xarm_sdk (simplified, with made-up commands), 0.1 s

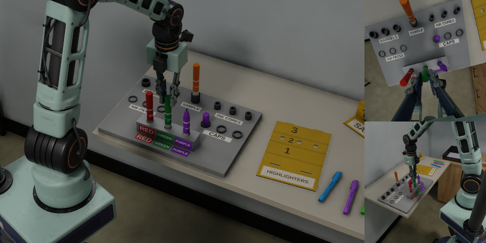R 441 72 170, 1 0 -100, 32 -95 0, 19. Base. Camera -453 -878 1270, 52 52 -67, 71 -70 0
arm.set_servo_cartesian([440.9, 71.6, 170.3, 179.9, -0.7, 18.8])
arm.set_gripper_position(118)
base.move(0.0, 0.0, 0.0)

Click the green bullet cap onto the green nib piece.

arm.set_servo_cartesian([440.1, 71.1, 167.3, 179.9, -0.7, 18.8])
arm.set_gripper_position(52)
base.move(0.0, 0.1, 0.0)
